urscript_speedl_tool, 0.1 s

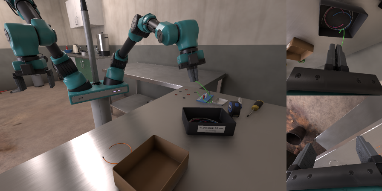R -441 160 546, 0 100 0, 95 0 30, 94. L 202 155 553, 18 94 -28, 98 -19 -2, 2. Camera 363, -1 37 93, 100 4 0

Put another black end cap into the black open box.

speedl(in_tool([0.000, 0.001, 0.000, 0.00, 0.00, 0.00]), a=5) # right
rq_move(0) # right
speedl(in_tool([0.035, 0.175, 0.055, -0.31, -0.27, 0.01]), a=5) # left
rq_move(255) # left
